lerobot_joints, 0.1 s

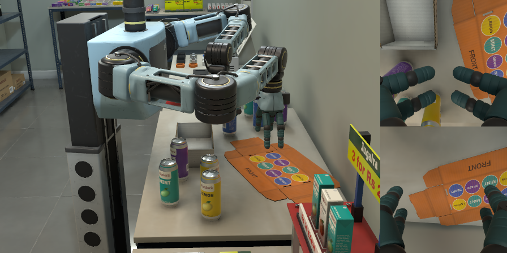R joints 85 27 -83 101 -93 96 149, 442 -56 176, -1 -1 -100, -25 97 -1, 112, tips 19 -64 131, 19 64 131, -19 64 131, -19 -65 131. L joints 102 33 -102 135 -86 79 110, 286 62 161, 0 0 -100, 99 17 0, 20, tips 19 18 109, 19 -18 109, -19 -18 109, -19 18 109. Torso joints 681. Base. Camera 468 -1331 699, -18 91 -36, 98 18 -3
{"right_j1.pos": 85.3, "right_j2.pos": 27.0, "right_j3.pos": -83.4, "right_j4.pos": 100.6, "right_j5.pos": -93.1, "right_j6.pos": 95.9, "right_j7.pos": 148.9, "right_grip.pos": 100, "right_thumb_x.pos": 18.5, "right_thumb_y.pos": -64.1, "right_thumb_z.pos": 131.1, "right_index_x.pos": 18.6, "right_index_y.pos": 64.3, "right_index_z.pos": 131.0, "right_middle_x.pos": -18.6, "right_middle_y.pos": 64.1, "right_middle_z.pos": 130.9, "right_ring_x.pos": -18.6, "right_ring_y.pos": -64.7, "right_ring_z.pos": 130.7, "left_j1.pos": 102.4, "left_j2.pos": 33.0, "left_j3.pos": -101.6, "left_j4.pos": 135.1, "left_j5.pos": -86.0, "left_j6.pos": 79.3, "left_j7.pos": 110.4, "left_grip.pos": 18, "left_thumb_x.pos": 18.6, "left_thumb_y.pos": 18.2, "left_thumb_z.pos": 109.2, "left_index_x.pos": 18.6, "left_index_y.pos": -17.6, "left_index_z.pos": 109.2, "left_middle_x.pos": -18.6, "left_middle_y.pos": -17.6, "left_middle_z.pos": 109.2, "left_ring_x.pos": -18.6, "left_ring_y.pos": 17.7, "left_ring_z.pos": 109.1, "t1.pos": 681.5, "forward.pos": 0.0, "left.pos": 0.0, "turn_left.pos": 0.0}

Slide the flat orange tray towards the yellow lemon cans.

{"right_j1.pos": 85.9, "right_j2.pos": 9.1, "right_j3.pos": -84.9, "right_j4.pos": 80.7, "right_j5.pos": -94.8, "right_j6.pos": 93.9, "right_j7.pos": 135.8, "right_grip.pos": 100, "right_thumb_x.pos": 18.5, "right_thumb_y.pos": -63.6, "right_thumb_z.pos": 130.7, "right_index_x.pos": 18.6, "right_index_y.pos": 63.7, "right_index_z.pos": 131.2, "right_middle_x.pos": -18.6, "right_middle_y.pos": 64.2, "right_middle_z.pos": 130.8, "right_ring_x.pos": -18.6, "right_ring_y.pos": -64.6, "right_ring_z.pos": 130.7, "left_j1.pos": 102.3, "left_j2.pos": 33.1, "left_j3.pos": -101.5, "left_j4.pos": 135.2, "left_j5.pos": -86.0, "left_j6.pos": 79.2, "left_j7.pos": 110.3, "left_grip.pos": 18, "left_thumb_x.pos": 18.6, "left_thumb_y.pos": 18.1, "left_thumb_z.pos": 109.3, "left_index_x.pos": 18.6, "left_index_y.pos": -17.8, "left_index_z.pos": 109.4, "left_middle_x.pos": -18.6, "left_middle_y.pos": -17.8, "left_middle_z.pos": 109.4, "left_ring_x.pos": -18.6, "left_ring_y.pos": 18.0, "left_ring_z.pos": 109.3, "t1.pos": 681.5, "forward.pos": -0.2, "left.pos": 0.2, "turn_left.pos": 0.0}
